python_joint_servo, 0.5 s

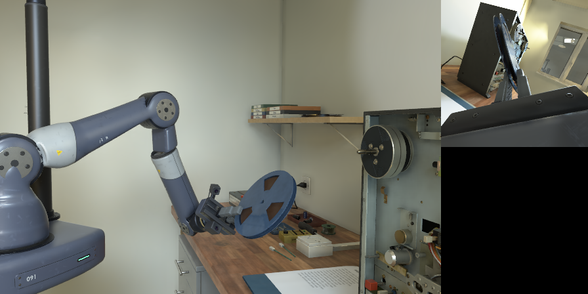R joints -69 77 78 85 -106 113, 424 350 217, 88 -38 29, -48 -62 62, 12. Torso joints 541. Camera 806 -439 434, -49 87 -6, 87 49 0
arm.servo_j([-1.201, 1.337, 1.359, 1.477, -1.853, 1.967])
arm.gripper.move(0.012)
torso.move(0.541)

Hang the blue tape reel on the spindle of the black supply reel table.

arm.servo_j([-0.965, 1.244, 1.363, 1.416, -1.862, 2.213])
arm.gripper.move(0.000)
